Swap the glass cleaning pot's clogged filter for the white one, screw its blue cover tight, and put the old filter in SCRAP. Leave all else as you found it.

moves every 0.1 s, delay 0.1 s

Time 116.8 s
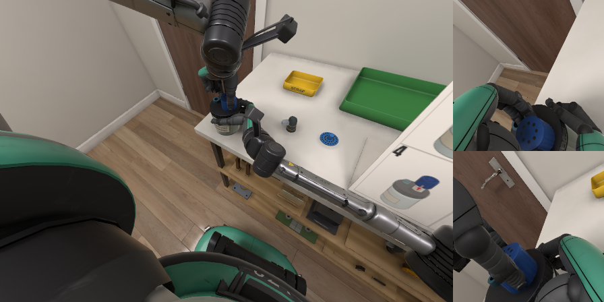C557 R491583337421525556558500582085t515495625i521600626m504591626r487593622l472602604e583581241 L495569334501600500539500408032t514475624i524427625m506429625r490457556l478458551e423490304 E526546

Rr500494500 L503499500500459501500
L502499500500478501500
Rr500502500 L501499501
hold
hold
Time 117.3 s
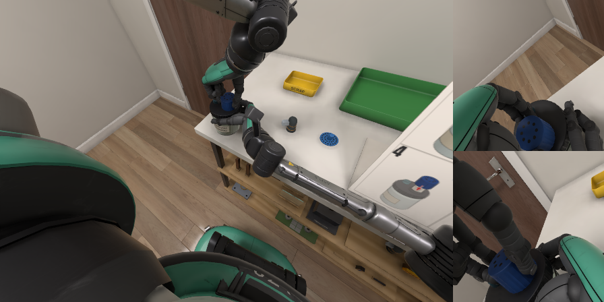C557 R491583338421525556558500582085t515495625i521600626m504591626r487593622l472602604e583581242 L496569334501600500577500436032t515475624i524427625m506429625r490457556l478458551e436492310 E526546

Ri500477503r501496500 L501498501500500501500t505471490i498515496m499514495
Rr501494500 Lt501495499i500503499m500503499
Rr500498500 L501498501t500501500i500499500m500499500
Rr500503500 L501498501500502500500t500501500i500499500m501499500
L501498501500509500500t500501500i500499500m501499500
Rr500498500 L501499501500519501500t500502500i500498500m500499500e486503499
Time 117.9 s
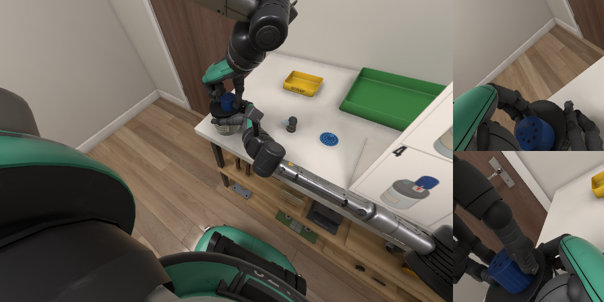C557 R491583338421525556558500582085t515495625i521600626m504591626r488592622l472602604e583581242 L496569334500600500577500436037t515478625i524424625m506427626r490457556l478458551e436492310 E526546

Rm499487499r500494500 L500499501500536501500t500509499i500493500m500494499r500502502l500501502
L500500500500551500500t500511499i500492500m500491499r500501504l500501503
Rr500502500 L499499499500559500500t500506500i500496500r500503504l501502505
L499500499500561500500i500501500m500499500r500501505l500501503
L500500500500560500500t500499500i500504500m500503500r500500504l500500503e439539480
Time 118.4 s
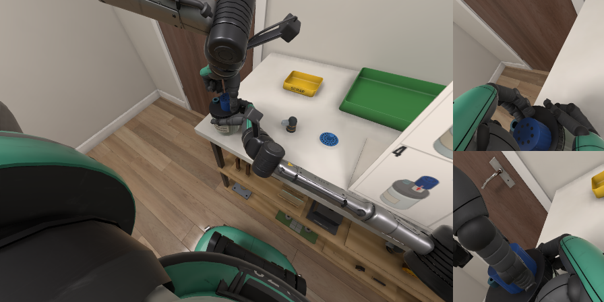C557 R491583337421525556558500582085t515495625i521600626m504591626r488592622l472602604e583581242 L496568334500600500510500401056t515487624i524417625m506417625r490460560l478460555e413498304 E526546

Rr500495500 L500500500500558499500t500499500r500500504l500500502
L499500500500555499500r500500502
Rr500499500 L499500501500551499500r500500502l500500501
Rr500503500 L499500501500549499500r500500502
L499500502500548499500l501500501
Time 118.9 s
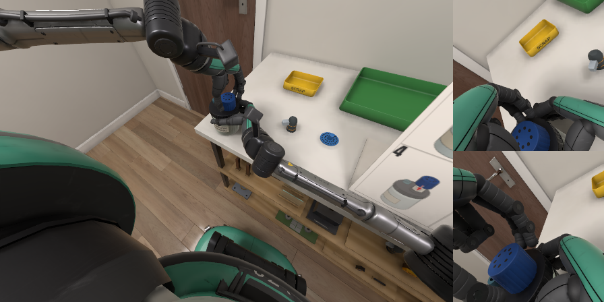C557 R491582337421525556558500582085t515495625i521600626m504591626r488591622l472602604e583581242 L496568334500600500429500429051t515486624i524420625m506420625r490460565l478460558e396513297 E526546

Rr500498500 L499501502500547499500
Rr500494500 L499501501500548500500e510503512
L500500501499549500500l500501501
Rr500502500 L500500501498552500500
L500500501499556500500
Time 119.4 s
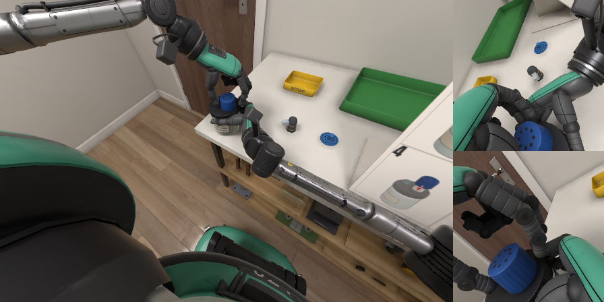C557 R491583337421525556558500582085t515495625i521600626m504591626r487591622l472602604e583581242 L496568334500600500401500515051t515486624i524420625m506420625r490460566l479461559e401514302 E526546

L500500500499560500500
Rr500496500 L500500500499561500500e549495530
L501500500499561500500
Rt502542500r500498500 L500500500499561501500
Rr500503500 L500499500499558501500
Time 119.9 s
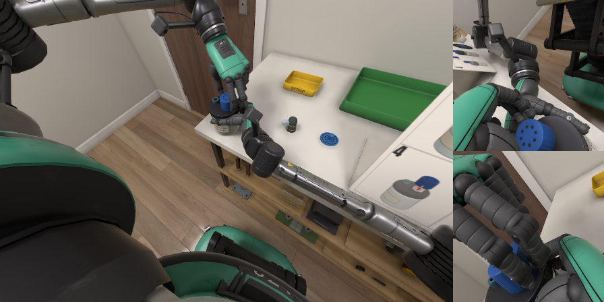C557 R491583337421525556558500582085t515495625i521600626m504591626r487591622l472602604e583581242 L496569335501600500464500593051t515486624i524420625m506420625r490460566l479461560e424512315 E526546

L500499500499553502500
Rr500499500 L500499500499540502500
Rr500494500 L500500500500521502500
hold
Rr500502500
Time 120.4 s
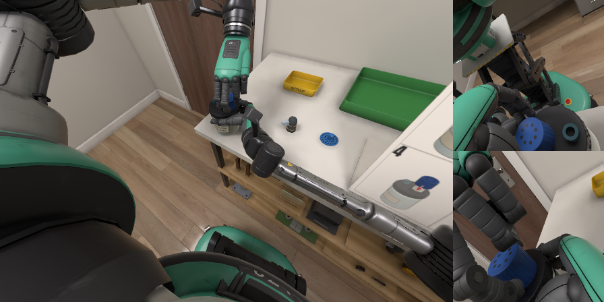C557 R491583337421525556558500582085t515495625i521600626m504590626r487591622l472602604e582581242 L496568334500600499529501596051t515486624i524420625m506420625r490460566l479461560e436511318 E526546

hold
L500499500500500500500t500495500i499505500m500505500
Ri499478503m500487499r500496500
Lt500495500i500505500m500504500
Rr500499500 Lt500496500i500505500m500504500
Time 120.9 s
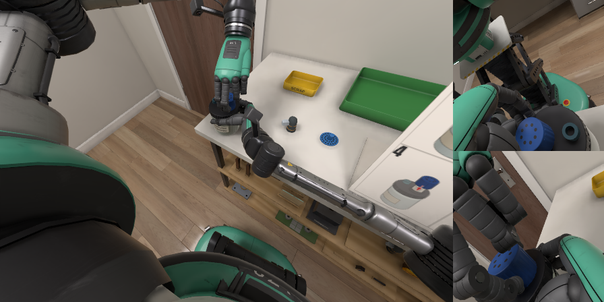C557 R491583337421525556558500582085t515495625i521600626m504590626r487591622l472602604e583581242 L496568335500600500530501595042t515482624i523425625m506425625r490460566l479461560e436510318 E526546

Rr500503500 Lt500496500i500505500m500504500
Li500501500m500504500
Rr500498500 Lt500501500i500499500m500504500
Rr500493500 Lt501493499i500505499m500502499r500500499
Rr500495500 Lt502476494i499514497m500510497r500500497l500500498
Rr500503500 Lt503467489i498518495m500515494l501500497
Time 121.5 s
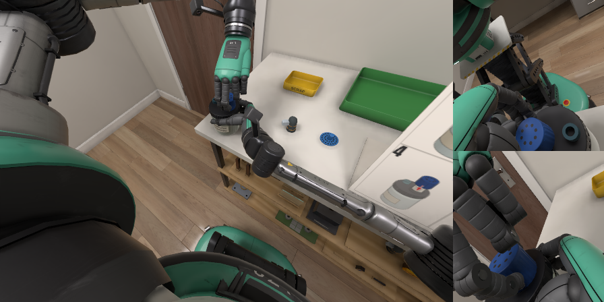C557 R491583337421525556557500582085t515495625i521600626m504590626r487591622l472602604e583581242 L496568334500600500530501596036t515479624i524427625m506428625r490460566l479461559e436510318 E526546

L500500500500492500500r500500497
L500500501500476500500t504468490i498518496m499515495r500500497l501499497
Rr500494500 L499500501501460500500r500500497
L499500501501449500500t505467488i497519495m499516494r500500497l500500498
Rr500498500 L499500501500444500500t505463485i496522493m500518493r500500497l500500498
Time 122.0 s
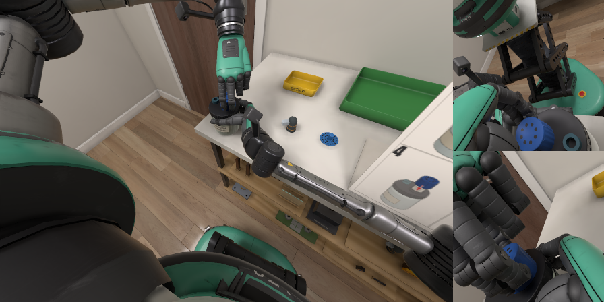C557 R491583338421525556557500582085t515495625i521600626m504590626r487591622l472602604e583581242 L496568335499600500491500600033t514477624i525428626m506430625r490460561l479460555e431511317 E526546

Rr500503500 L499500501500442499500t506459482i496524492m500520492l500500498
L499500501501441499500t506457481i497525492m500521492r500499498l500499498
Rr501500500 L498500500501441499500r500499498l500499498
Rr501494500 L498500500501442499500
L499500500501443500500
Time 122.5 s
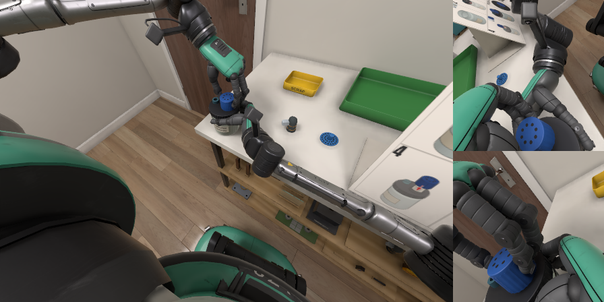C557 R491583338421525556557500582085t515495625i521600626m504590626r488592622l472602604e583581242 L496568336500600500410500544033t514477624i525428625m507430625r491459557l478459552e408512307 E526546

Rr500502500 L499500500501445500500t507457481m499521491r499499499l500499499
L500500499501449499500
L500500499500452499500
Rr500496500 L500500499500453500500r500498499
Rr500494500 L500500499500454500500
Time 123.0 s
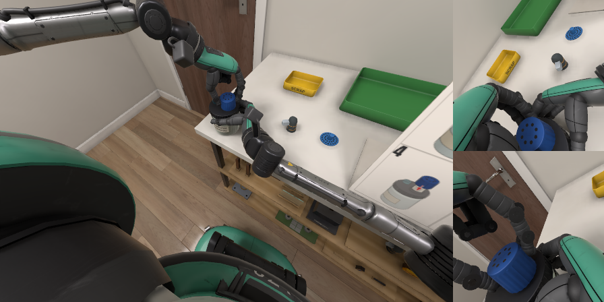C557 R491583338421525556557500582085t515495625i521600626m504590626r488593622l472602604e583581242 L495568336501600499410500456033t515477624i525428625m507430625r490458556l478458551e394515295 E526546

Rr500498500 L500500499501453500500
Rr500503500 L500500499501450501500
L500499499500447501500
Rr500499500 L501499499500444501500e551457520
Rr500494500 L501499500500442501500
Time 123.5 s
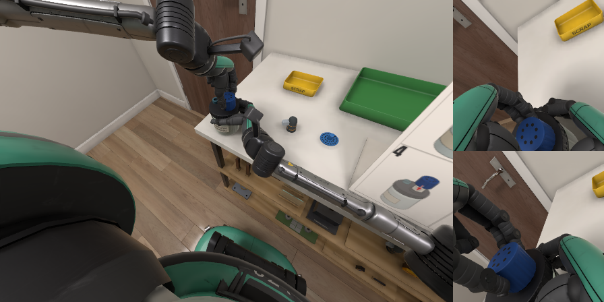C557 R491582338421525556557500582085t515495625i521600626m504591626r488593622l472602604e583581242 L494568335501600500486500401033t514477624i525428625m507430625r490457555l478458550e408498300 E526546

L501499500501441501500e564472521
Rr500503500 L501499500501443502500e557491523
L501500499500448502500e548502521
R500500499 L501500500500457501500
Rt501542500r500494500 L501499500500474501500t508456480
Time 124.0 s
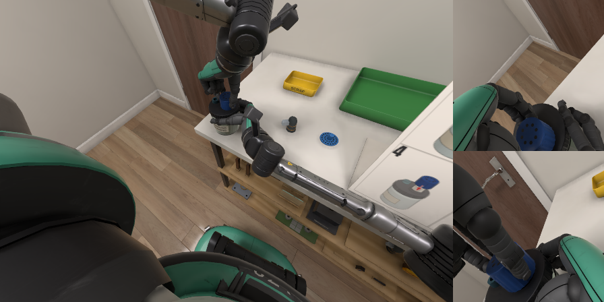C557 R491583338421525555557500582085t515495625i521600626m504590626r488594622l472602604e583581242 L495568334501600501566500425033t514477624i525429625m507430625r490457555l478458550e429493308 E526546

hold
Rr500497500
Rr500503500
L500500500t506468488i497518495m499515494
Rt500541500r500501500 L500499500t502490498i499505499m500504499
Rr500495500 Lt500501500i500499500m500499500
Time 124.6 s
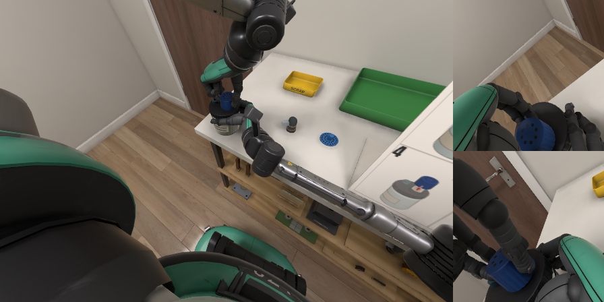C557 R491583338421525555557500582085t515495625i521600626m504590626r488593622l472602604e583581242 L495568334500600501577500436033t514478624i524429625m506430625r490457555l478458550e435492310 E526546

Li500498500m500498500
Rr500501500 L500499500500501501500t500501500i500498500m500498500
L501499499499509501500i500497500m500498500
L500500499499520500500t501505499i500494500m500494500r500501502l500501501
Rr500498500 L500500499499537500500t501508499i500493500m500491500r500502504l500501503
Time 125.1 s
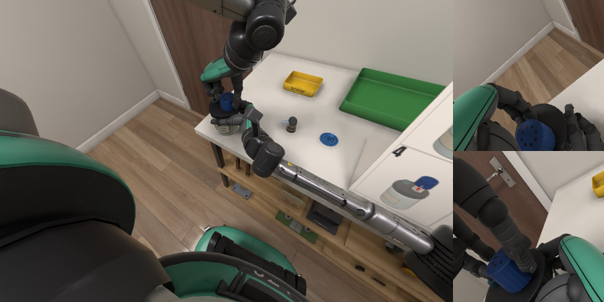C557 R491583338421525556557500582085t515495625i521600626m504590626r488592622l472602604e583581242 L495568334500600501574501433040t514482624i524426626m506427625r490457555l478458550e434492310 E526546

L499500499500552500500t501505500i500496500m500494500r500503505l501502506e451513489
L500500499500559500500t501501500i499499500m500498500r500501506l500501504
Rr500501500 L500500499499560499500m500501500
L501500499499560499500r500499503l500500502
L500500499500559499500t500499501r500500502e448545477
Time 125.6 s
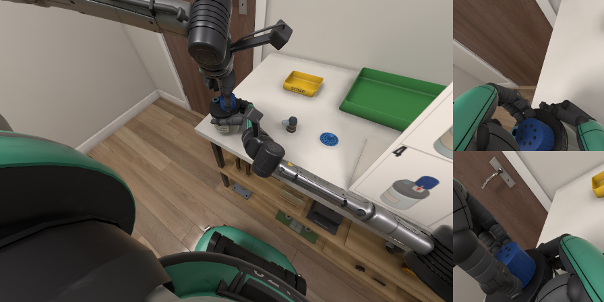C557 R491583337421525556557500582085t515495625i521600626m504590626r488592622l472602604e583581242 L495568334500600500497500400052t515487624i524420626m506420625r490459563l478460556e411500304 E526546

Rr500498500 L500500499500555499500r500500502
L500500500500551499500l501500502
L500500501500548499500r500501501
Rr500502500 L500500501499547499500r500501501
L500500501499547499500l500501501e504505506
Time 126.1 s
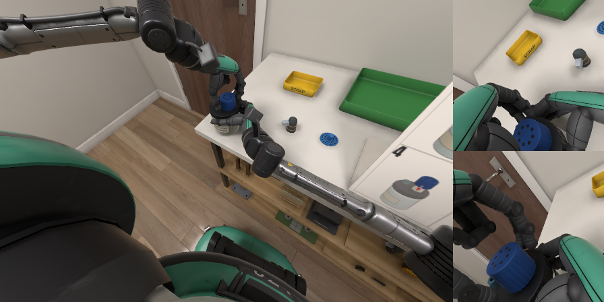C557 R491583338421525556557500582085t515495625i521600626m504590626r488592621l472602604e583581242 L495568334499600500417500444051t515486625i523420626m506421625r490459566l479460559e394516295 E526546

Rt502541500r500499500 L500500501499548499500
Rr500495500 L500501501499549499500e518497518
L500500500499553499500
Rr500502500 L501500500499557500500
L501499500498559500500
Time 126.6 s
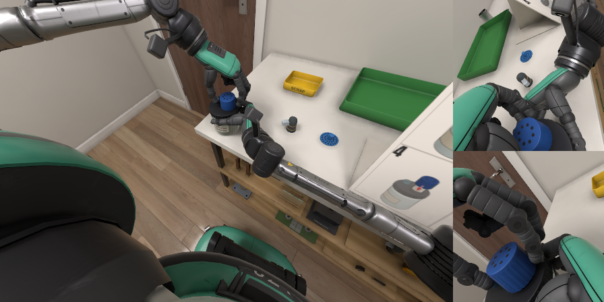C557 R491583337421525556557500582085t515495625i521600626m504590626r488591621l472602604e583581242 L495568335500600501404500527051t515486625i523420626m506421625r490460566l478461560e401515302 E526546

L501499500498560500500e548496530
Rr500497500 L501499500498561500500
Rr500495500 L501500500499561500500
Rr500498500 L501500500499558501500
Rr500503500 L501499500499552501500
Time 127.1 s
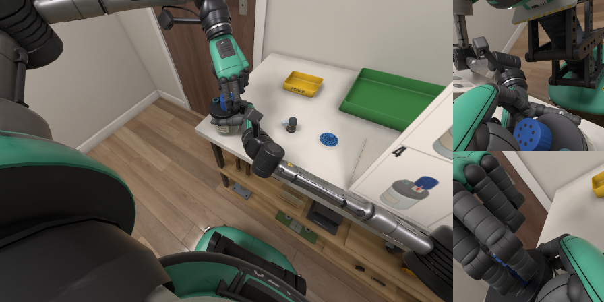C557 R491583338421525556558500582085t515495625i521600626m504590626r488591621l472602604e583581242 L495569335501600500486500599051t515486625i523420626m506421625r490460566l478461560e429512317 E526546

L501499500500538501500
Rr500500501 L500499499500519501500
Rr500494500 Le505496501
L500500500
Rr500498500
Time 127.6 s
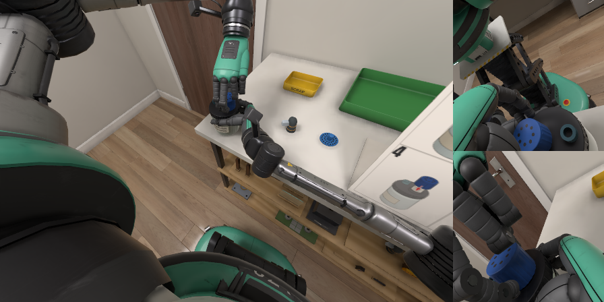C557 R491583338421525556558500582085t515495625i521600626m504590626r487591622l472602604e583581242 L495568335500600499530501595050t515486625i523420626m506421625r490460566l478461560e436510318 E526546

Rr500503500
hold
Rr500499500 Lt500497500i500503500m500503500
Rr500494500 Lt500495500i500505500m500505500
Li500505500m500505500
Rr500502500 Lt500495500i500505500m500505501
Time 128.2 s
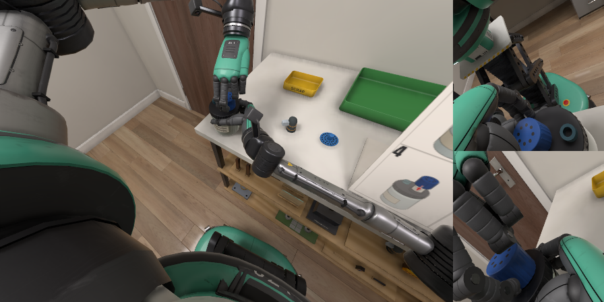C557 R491583337421525556557500582085t515495625i521599626m504590626r487591622l472602604e583581242 L495568335500600499529501596043t515483625i523424626m506424625r490460566l478461560e436510318 E526546

Lt500495500i500506500m500500501
Lt500495500i500506500m500499500
Rr500496500 Lt500499499i500502499m500502499
Rr500494500 Lt501482496i499509498m500511497r500500498l500500499
Rr500498500 Lt503466488i498518495m499519494r500500497l501500497
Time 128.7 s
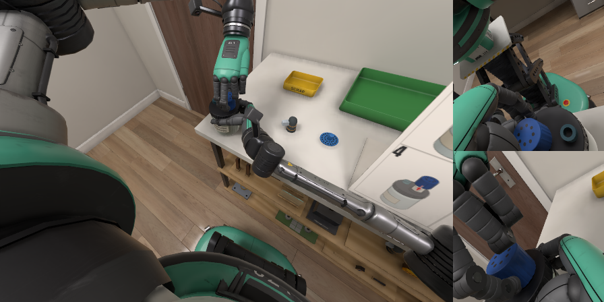C557 R491583338421525556557500582085t515495625i521599626m504590626r487591622l472602604e583581242 L495568335500600499529501596037t515479625i524427626m506426626r490460566l478461560e436510318 E526546

Rr500503500 Lt505456480i497524492m499523491r500500497
L500499500500497500500r500500497l501499497
Ri499479503r500499500 L500499499500483500500t504457480i497525492m500523491r500500497
Rr500494500 L500499499501466500500t503463486i498521494m500520493r500500497l501499498
L499499499501452500500t502469489i498518495m500517494r500500497l500500498
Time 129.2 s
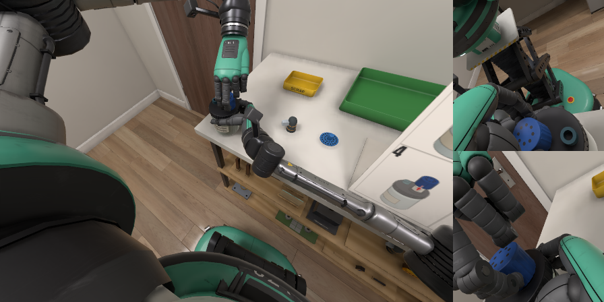C557 R491583337421525556557500582085t515495625i521599626m504590626r487592622l472602604e583581242 L495568335500600499514501599033t515476624i524429625m507428625r490460561l479460556e434510318 E526546

Rr500502500 L499499499500444500500m499517494l500500498
L500499499500441499500t504466488i497519495m499518494r500499497l500500498
L500499499501440499500t505462485i497521494m499520493l500499498
Rr500496500 L500499499501440500500t505458481i497523492m499522491
Rr500494500 L500499499500441500500t506456480i497524492m499523491r499499499l500499499
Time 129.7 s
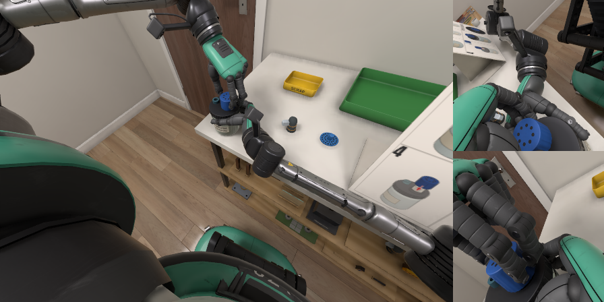C557 R491583338421525556557500582085t515495625i521600626m504590626r487592622l472602604e583581242 L495568335499600500418499557033t515477624i524429625m506428625r490459557l479459552e408512307 E526546

Rr500498500 L501499499500444499500l500499499
Ri500479503r500503500 L501499499501446499500r500499499
L501498499501449499500
Rr500499500 L501498499501452500500
Rr501494500 L501498500500454500500r499498499
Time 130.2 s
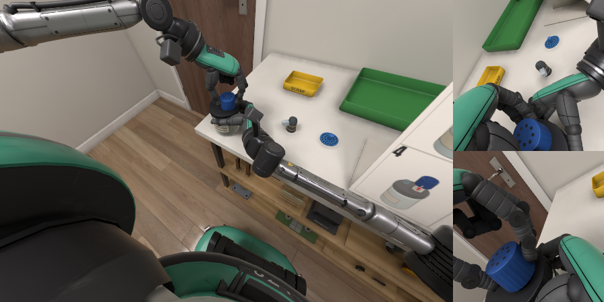C557 R491583337421525556557500582085t515495625i521600626m504590626r487593622l472602604e583581242 L495568334500600500403500476033t515477624i524429625m505429625r490458556l478458551e396515297 E526546

L501498500500453500500
Rr500502500 L501498500501452500500e512480505
L501498500501450501500
L501498500500448501500
Rr500496500 L501497501500445501500
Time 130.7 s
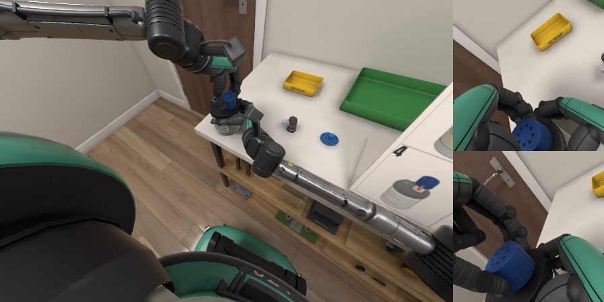C557 R491582337421525556557500582085t515495625i521600626m504590626r487593622l472602604e583581241 L496568334501600500453500412033t515477624i524429625m505428625r490457556l478458551e398507296 E526546

Rr500494500 L501497501501442501500e560459520
Rr500499500 L501497501501440502500e564471521
Rr500503500 L501497501501439502500e559490524
L500498501500442502500
Rr500499500 L500497501500448501500e544502515
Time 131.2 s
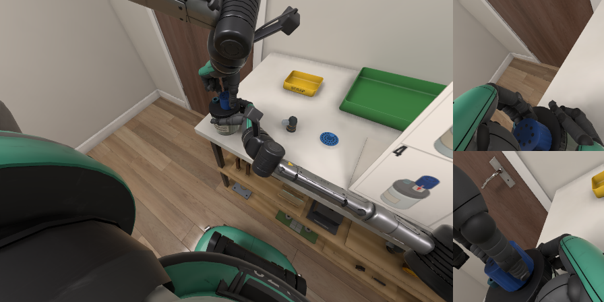C557 R491582337421525556557500582085t515495625i522600626m504590626r487593622l472602604e583581242 L496568335501600500559500419033t515477624i524429625m505428625r490457556l478458551e430492308 E526546

Rm500488499r500494500 L500497500500461502500
L500499499500479502500
Ri499479503m500487499r500503500
Lt504458481m501521491
Lt503465487i497519495m501517494l500500499
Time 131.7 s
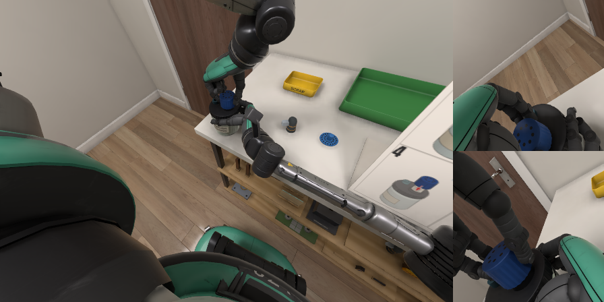C557 R491583337421525556558500582085t515495625i521600626m504590626r487592622l472602604e583581242 L496568335500600501584501445033t515477624i524429625m505428625r490457556l478458551e438492310 E526546

Rt501523503i499489503m500493500r500499500 L500498500t503468488i497518495m500516494
Rt500502500i500499500m500499500r500498500 L500495500
R499499500t500499500i500501500m500501500r500499500l500501500 L500491500i498518495
Ri500502499m500501500r500501500 L500488500
Rt500500501m500502500r500503500 L500486500
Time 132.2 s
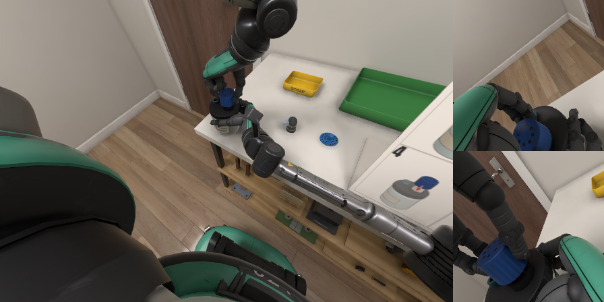C557 R491583338421525556558500582090t514491624i521601626m504592626r487592622l472602604e583581242 L496565335499600501583501445034t515477624i524429625m506428625r489456555l478458550e438492310 E526546

Rt501500500m500503500r500503500 L499485500
R500499500t501500500i500502499m500509499r500508500l500502499 L499482500500501500500
Ri500503499m500511499r500510500l500503498 L499478502500503500500
R501497499i500504498r500508500 L498474504500507500500
R504492497t502502501i500505498 L497470506499511500500
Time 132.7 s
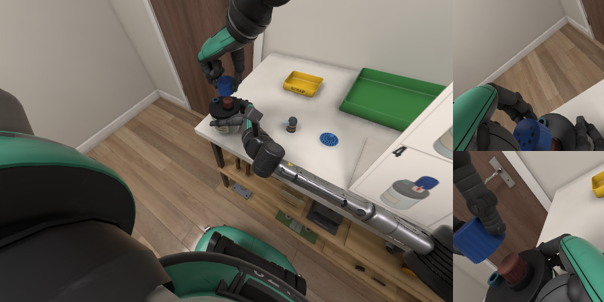C557 R491582337421525556558500582096t514488623i521602625m504603625r487604622l473601604e583581242 L495554336500600501581501441034t515477624i524429625m506428625r489456555l478458550e435488307 E526546

R508485494t502502501i500506498l499502499e511492501 L496469508500514500500e482498493
R511479492500500498500m500501500e516487502 L496469509500515500500
R512476493499497493500i500503499e521477507 L496471510500516500500t504465487i497519494m500517493l501500501
R509472495496492484500i500499500e525459517 L496470510500516500500
R506471498494488477500t499499500e524444525 L495471510500516500500t504467489i498518495m501516494
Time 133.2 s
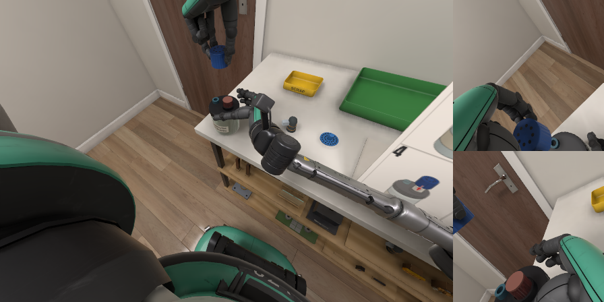C557 R495574334421531553555497583096t516490624i521607624m504605625r487605622l472602603e589576243 L494540340500600500564500423033t515477624i523429625m506428625r489456555l478458551e427487304 E526546

R502473500493486473500e518436527 L495470510500516500500
R500477501493485472500i500499501e509436525 L495471510500515500500
R498480502493485471500e501437523 L496470509500515500500
R497481502493486471500e494441521 L495471509500516500500
R497481502493486471500e487445519 L495470509500516500500
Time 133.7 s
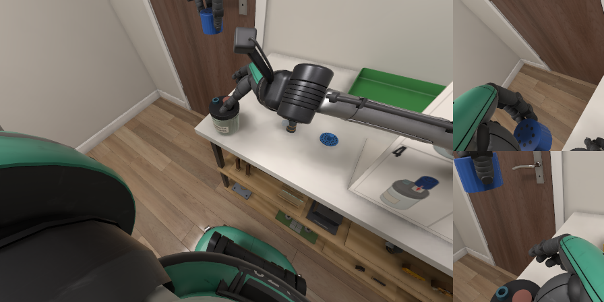C557 R497564334436571530529487595096t515489623i521605625m504605625r487605622l472602603e596546255 L491525345500600500541500409034t515478624i524430625m507428625r489456556l478458551e420487300 E526546

R496481502493485471500e482450517 L495470510500516500500
R496481502493485471500e477455515 L496470510500515500500
R496483502493486472500e472461514 L496471509500515500500
R496483502493486472500 L496470509500516500500
R496485501494487474500 L496474508500515500500
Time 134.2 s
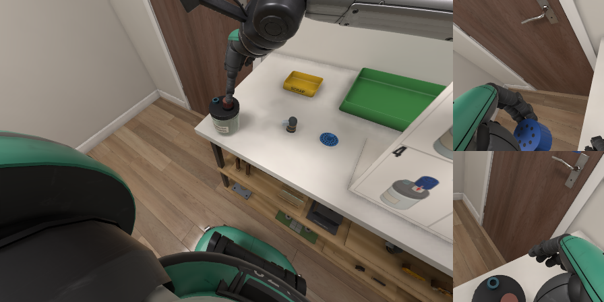C557 R497555335479598506496493600096t515489623i521604625m504605625r487605622l472602603e583518265 L489509350499600499511499401034t515478624i524430625m507428625r489456556l478458551e415487298 E526546

R496488500496489479500 L496479507500511500500
R497492500497493486500 L498486505500507500500
L500493502
hold
L500499499501500499500
